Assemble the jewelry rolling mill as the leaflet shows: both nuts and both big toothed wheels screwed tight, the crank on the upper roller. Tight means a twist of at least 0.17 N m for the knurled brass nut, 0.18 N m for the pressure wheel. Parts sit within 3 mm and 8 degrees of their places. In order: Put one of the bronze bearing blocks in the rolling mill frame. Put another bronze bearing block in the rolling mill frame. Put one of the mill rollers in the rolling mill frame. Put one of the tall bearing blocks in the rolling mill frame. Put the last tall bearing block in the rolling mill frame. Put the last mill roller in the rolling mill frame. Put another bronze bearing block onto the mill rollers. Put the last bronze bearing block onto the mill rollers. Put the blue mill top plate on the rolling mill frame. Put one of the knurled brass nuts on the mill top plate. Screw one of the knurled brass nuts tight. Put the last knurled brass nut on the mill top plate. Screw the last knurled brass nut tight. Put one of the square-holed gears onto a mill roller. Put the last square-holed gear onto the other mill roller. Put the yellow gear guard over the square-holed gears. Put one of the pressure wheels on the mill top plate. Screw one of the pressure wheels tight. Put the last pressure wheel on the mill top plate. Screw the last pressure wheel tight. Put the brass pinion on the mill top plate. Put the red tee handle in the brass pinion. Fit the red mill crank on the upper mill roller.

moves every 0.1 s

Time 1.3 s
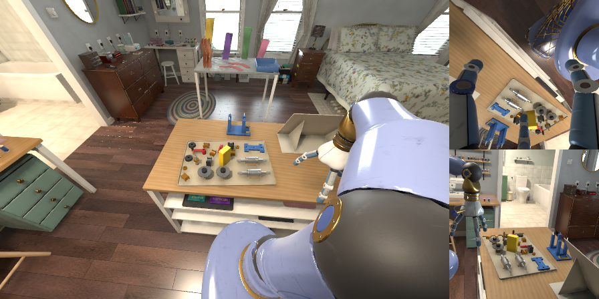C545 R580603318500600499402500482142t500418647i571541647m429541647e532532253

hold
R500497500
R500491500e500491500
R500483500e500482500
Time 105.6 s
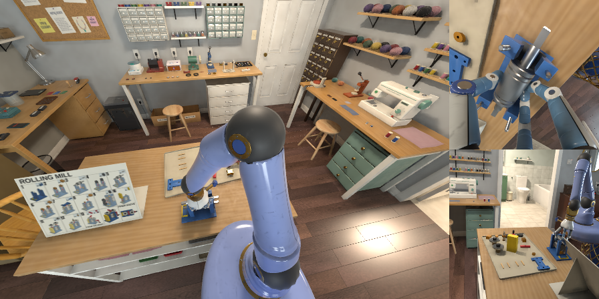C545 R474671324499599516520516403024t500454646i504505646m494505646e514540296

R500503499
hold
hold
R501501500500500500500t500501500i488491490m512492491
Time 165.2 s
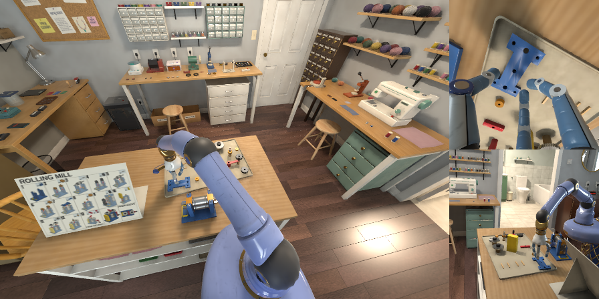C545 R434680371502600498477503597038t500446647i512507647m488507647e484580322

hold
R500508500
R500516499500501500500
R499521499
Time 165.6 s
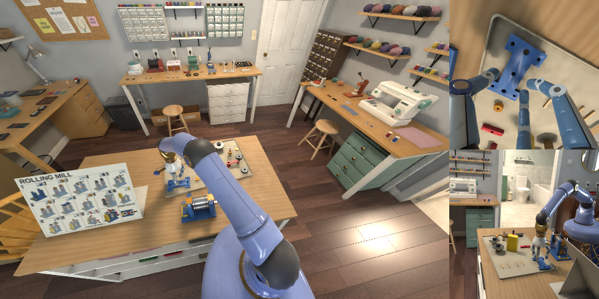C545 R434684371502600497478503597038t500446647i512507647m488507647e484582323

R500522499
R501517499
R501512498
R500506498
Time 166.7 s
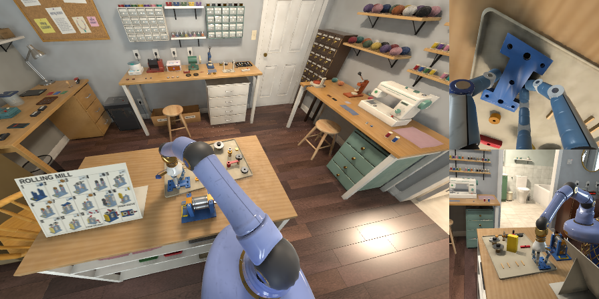C545 R433691371501600498478502598030t500449647i508505646m492505646e482585324

Rt500501500i497498501m503498501
Ri497498501m503498501
Ri499499500m500499500
Rt500511499i489494493m511494493
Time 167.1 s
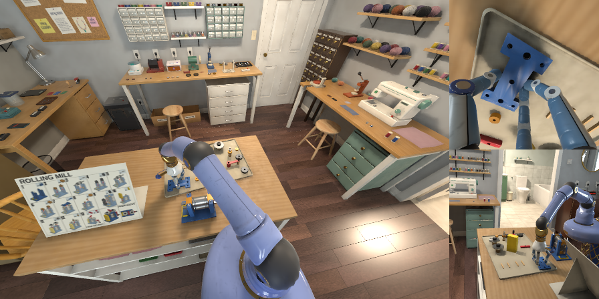C545 R433690371501600498478502598028t500449647i507504647m493504647e482585324

R501504499499500500500t500521496i480488483m521488483
Rt500528494i474485477m527485477
R500503499t500526494
Rt500527494i474485478m527485478
hold
Rt500526494
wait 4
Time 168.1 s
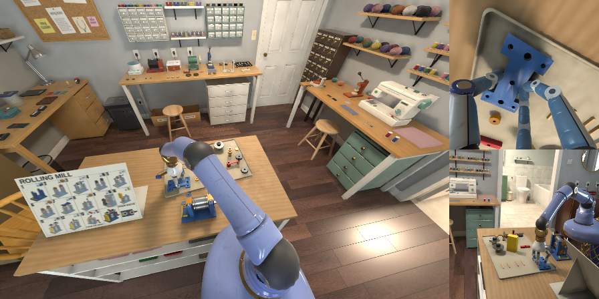C545 R434691371501600498478503598023t500453646i505503645m495503645e482586324

R500489500
R500477500
R500468500
R500468499
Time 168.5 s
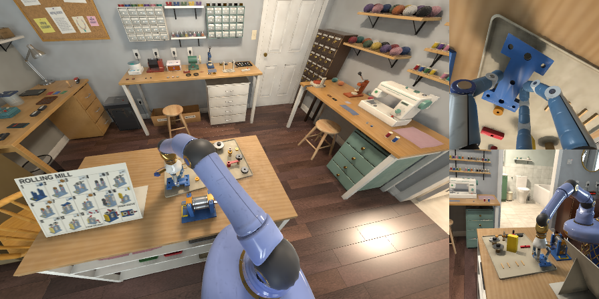C545 R434683370501600498478502598023t500453646i505503645m495503646e484581322

R500479500
R500494500t500515495i471490479m528490479
R500501500t500507498i471494481
Rt500493506i498511504m501511504
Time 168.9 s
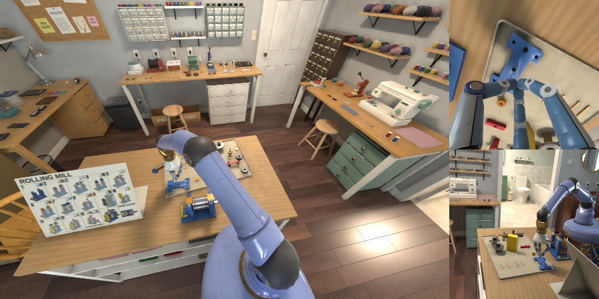C545 R434678370501600497478503598011t500479641i505491643m496491643e485578321

Rt500494506
Rt500495505
Rt500502501
Rt500505500
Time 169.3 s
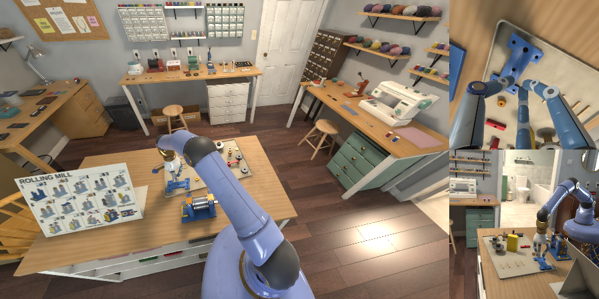C545 R434678370501600497478503598011t500473647i506502647m494502648e485578321

Rt500505500i497500499m503500499
Rt500505500
Rt500505500
Rt500505500
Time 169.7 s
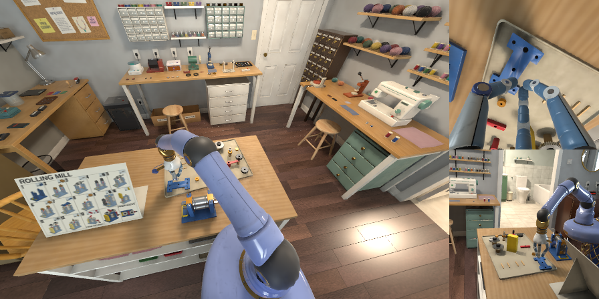C545 R434678370501600497478503598007t500480646i507502648m493502648e485578321

Rt500505500
Rt500505500
Rt500506500i499501499m501501499
R500501499500501500500t500498500i508506499m492506499
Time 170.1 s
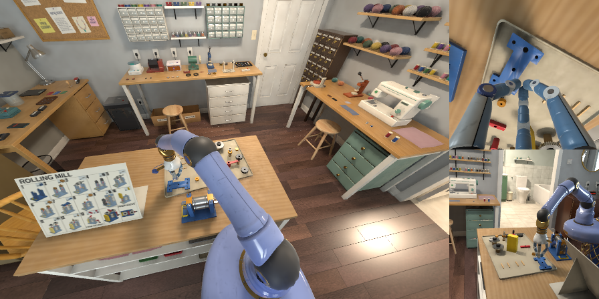C545 R434678370501600497478503598003t500486646i507502648m493502648e485578321

R500504498500503500500t500491500i513509499m487509499
R501505498t500488500i514509499m486509499
Ri510506500
hold
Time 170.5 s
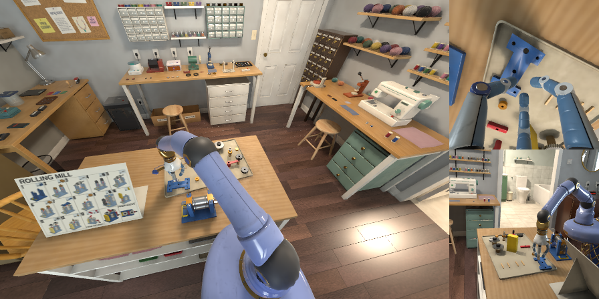C545 R434680370501600497481503598029t500476646i519511646m481511646e484579321

hold
Rt500497500i499500500m501500500
Rt500484501i494497501m506496501
Rt500483501
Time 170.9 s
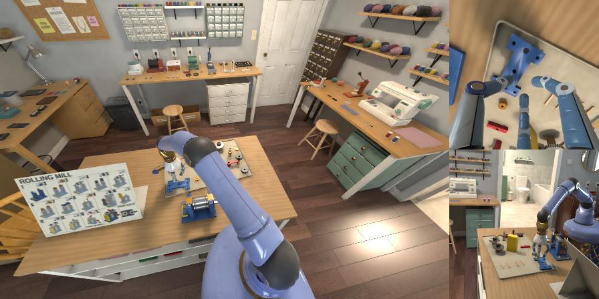C545 R434680370501600497481503598034t500471647i520512647m480512646e484579321

Rt500483501i493496501m507496501
Rt500483499i494496499m506497499
Rm504498499
hold
